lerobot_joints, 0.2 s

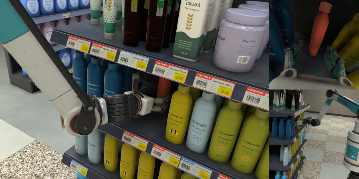R joints 80 71 152 61 39 -66, 313 -838 86, 68 -67 -31, -71 -71 -1, 84. Torso joints 125. Camera -407 -564 531, 85 -23 -48, -23 -97 7
{"j1.pos": 80.5, "j2.pos": 71.5, "j3.pos": 151.8, "j4.pos": 61.1, "j5.pos": 39.3, "j6.pos": -66.5, "grip.pos": 70, "t1.pos": 124.7}

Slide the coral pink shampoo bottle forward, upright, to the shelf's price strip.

{"j1.pos": 79.1, "j2.pos": 73.6, "j3.pos": 148.4, "j4.pos": 60.1, "j5.pos": 38.0, "j6.pos": -65.5, "grip.pos": 70, "t1.pos": 124.7}
